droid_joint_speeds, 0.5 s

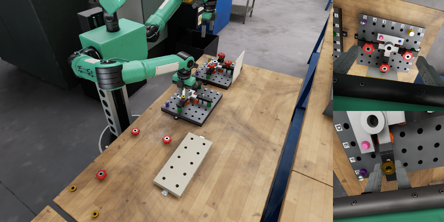R joints 109 13 -104 98 -73 78 -17, 527 37 109, 0 0 -100, 99 14 0, 25. L joints 12 114 10 117 122 -98 39, 386 453 285, 0 -1 -100, -18 98 0, 110. Torso joints 567. Base. Camera 1070 -683 824, -50 54 -67, 75 66 -4

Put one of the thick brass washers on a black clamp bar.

[-0.05, -0.01, -0.03, 0.01, -0.05, -0.04, 0.01, 1.00, 0.00, 0.00, 0.00, 0.00, 0.00, 0.00, 0.00, 0.00, 0.000, 0.000, 0.000, 0.000]
